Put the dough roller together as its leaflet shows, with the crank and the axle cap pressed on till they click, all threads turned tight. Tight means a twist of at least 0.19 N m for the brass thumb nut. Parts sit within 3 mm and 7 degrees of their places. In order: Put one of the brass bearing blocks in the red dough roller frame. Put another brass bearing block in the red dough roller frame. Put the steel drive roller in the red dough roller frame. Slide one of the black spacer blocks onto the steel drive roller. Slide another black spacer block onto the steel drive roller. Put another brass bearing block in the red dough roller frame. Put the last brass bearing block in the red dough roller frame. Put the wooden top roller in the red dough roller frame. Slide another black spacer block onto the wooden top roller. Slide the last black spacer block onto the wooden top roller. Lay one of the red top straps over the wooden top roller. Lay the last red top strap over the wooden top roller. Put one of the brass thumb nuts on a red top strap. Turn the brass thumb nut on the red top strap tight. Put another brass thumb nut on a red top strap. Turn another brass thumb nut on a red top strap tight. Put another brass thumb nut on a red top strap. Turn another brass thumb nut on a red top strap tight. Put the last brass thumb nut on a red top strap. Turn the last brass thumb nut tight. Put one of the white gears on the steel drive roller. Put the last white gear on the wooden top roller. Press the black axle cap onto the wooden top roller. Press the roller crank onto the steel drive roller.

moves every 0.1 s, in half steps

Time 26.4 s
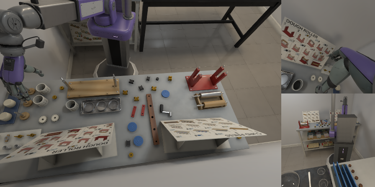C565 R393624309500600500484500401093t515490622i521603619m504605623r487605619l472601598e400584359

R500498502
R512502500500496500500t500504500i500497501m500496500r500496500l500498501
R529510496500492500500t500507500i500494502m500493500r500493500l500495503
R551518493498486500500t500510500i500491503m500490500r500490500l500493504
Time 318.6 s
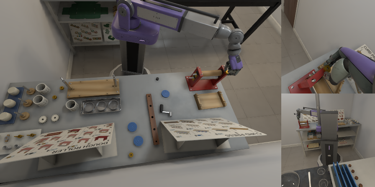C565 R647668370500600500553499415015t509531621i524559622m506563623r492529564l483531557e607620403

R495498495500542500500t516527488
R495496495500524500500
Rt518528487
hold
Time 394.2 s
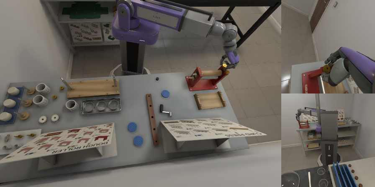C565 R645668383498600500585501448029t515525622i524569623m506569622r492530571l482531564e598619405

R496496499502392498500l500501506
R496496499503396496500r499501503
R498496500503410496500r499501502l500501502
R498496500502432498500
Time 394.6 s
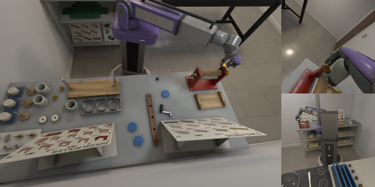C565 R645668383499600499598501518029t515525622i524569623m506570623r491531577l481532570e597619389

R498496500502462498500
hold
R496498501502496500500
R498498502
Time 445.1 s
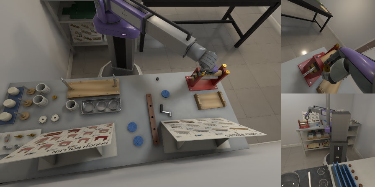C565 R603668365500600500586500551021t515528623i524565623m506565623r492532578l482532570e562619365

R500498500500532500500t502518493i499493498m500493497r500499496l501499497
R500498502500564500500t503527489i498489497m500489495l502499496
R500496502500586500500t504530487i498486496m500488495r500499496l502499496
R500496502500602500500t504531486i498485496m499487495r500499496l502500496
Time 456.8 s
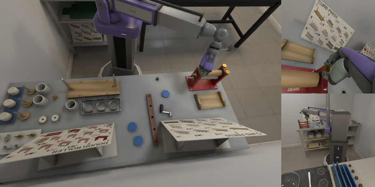C565 R603668364501600501459501409017t515530621i523561622m506563621r492529565l484531557e585619403

R495496495497612504500t503520492i499493498m500494498
R495496495499594504500t504524490i499492498m500492497
R495496495500572502500t504528487i498489496m499490495l500500501
R495494495500540502500t505529487m499489495r500500498
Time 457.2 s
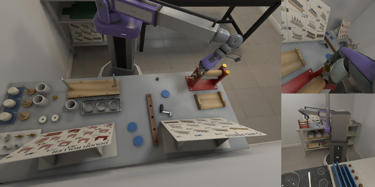C565 R603668364501600499415500448016t515530621i523560622m506562621r492529565l483531556e601619394

R494494497502516502500t505531486i498487496m499487494
Rm500487495
hold
R494496497t505529488i498489497m500489496
R494496497500498500500t502515495i499494499m500494498r500500499
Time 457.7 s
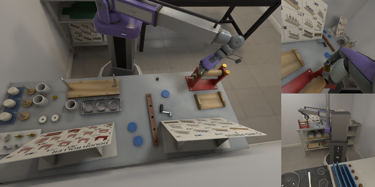C565 R603668364500600500413500450016t515530622i524560622m506562622r492529564l483531557e602619393

R494496497500490500500t499500500i500500499m499500500r500500501l500500499
R494496497500476500500t500500499i500501500m500501500r499500500l500500499
R496496497498456500500t500501499i500502500r500500499l500500501
R498498498498430500500t500502499m500502499r500500499l500500501
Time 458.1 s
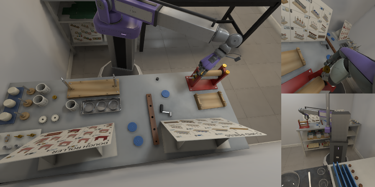C565 R602668363500600500423500436021t515526622i524561623m506563622r492528565l483531556e599619396

R498498500500406500500t499502499
R498498502500392500500t499499499i500504500m500504500
R498496502500384498500t498498499i500504499
R500496502498384498500i500502499m500501500
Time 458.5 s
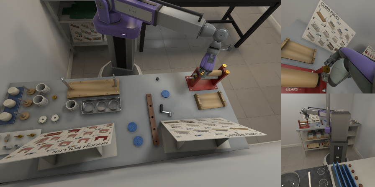C565 R603668363499600501484501401026t515525621i524564623m506566622r492528565l483531556e581619403

R500498502498384498500
R499498504498386498500t500499500i500501500m500501500r500500503l500500502
R498498502500384498500t501500501i500503501m500502501r500499505l500500508
R496496501501384496500t501501501i500503501m500503501r499502509l500500506
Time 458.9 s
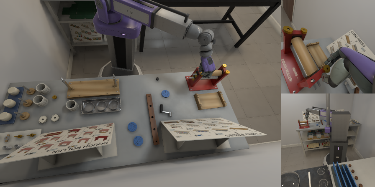C565 R603668364498600500562501422028t515523621i524566622m506567622r492528568l482531559e563619398

R498496502501384496500i500503501r499502507l500501508
R498496502501384496500t500502500r500501504
R498496502502386498500i500501500m501501501r500501503l500501503
R496496501502396498500r500501503l500501502
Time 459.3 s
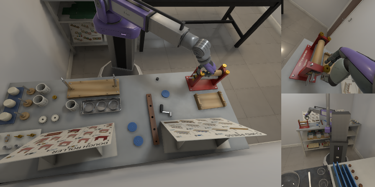C565 R603668365499600499600501492029t515525622i524569623m506569623r492530575l482531567e557619380

R496496501503414496500l500501502
R496498501502442498500l500501504
R498498500502472498500
Rl500500502
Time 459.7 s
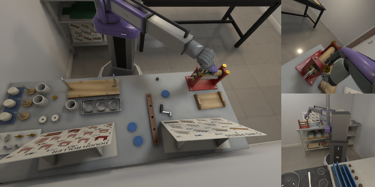C565 R603668365500600499594500535029t515526622i524569623m507570623r492531578l482532570e560619369

hold
hold
R498498502500488500500t500503501i500496500m500495500
R498498502500476500500t500504501i500494500m500494500
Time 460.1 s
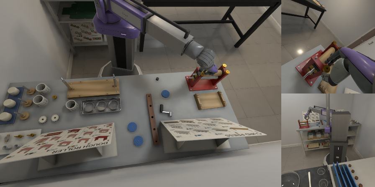C565 R603668365500600500593500536029t515526622i524569623m507570623r492531578l482532570e560619368

R496498501500472500500t500505500i500494500m500494500
R496498501500476500500t500502499i500498499m500499499
R498498502500500500500t501509497i499496499m499496498r500500498l501500499
R500498500500532500500t501518494i499492498m499491496r500499496l501499496
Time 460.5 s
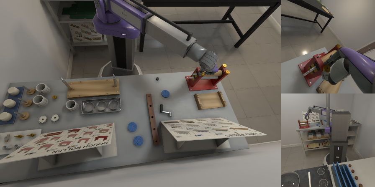C565 R603668365500600500587500549019t516529622i524563623m506564623r492531578l482532570e562619366

R500498500500564500500t502522491i498490497m499489495l502499496
R500498500500586500500t502520492i499492498m500491496r500499496l502499496
R500498498500602500500t502522492i498490498m500489496r500499496l501500496
R500496498498608500500t502524490i498489497m500488495r500499496l501499496
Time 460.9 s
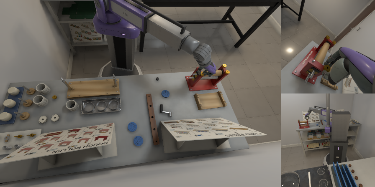C565 R603668365499600501600501495016t516531621i524561623m506563622r492530573l483531564e556619379

R500496498498614500500t502526489i498488497m499487495r500499496l501499496
R500498498498614500500t501523490i499489497m499488495r500499496l501500496
R499498496498614500500t501520492i499491497m499490496r500499496
R499498496498614502500t500517494i499495498m500493497r500499496l500500498
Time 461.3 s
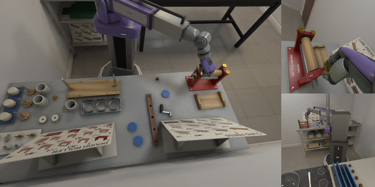C565 R603668364500600501565501424016t516530622i524560622m506562622r492529569l484531559e561619397

R497496495498614502500t500512496i499497499m500495498r500500496l500500498
R497496495498614502500t500510497i499499500m500497499r500500496
R495498495497614504500t501511497i499498500m500496499
R495498495499614504500t501516495i499495499m499494498
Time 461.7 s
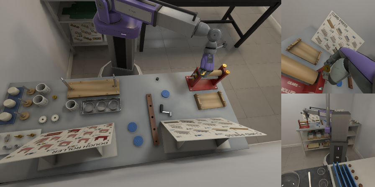C565 R603668364501600501489501401018t515529622i523561623m507563623r492528565l483531557e579619404

R495498495499614504500r500501498
R492498497499612504500t501514495i500497499
R492498497501594504500t502512497i500499500m500496499r500501498
R492496499502570502500t502510497m500497499
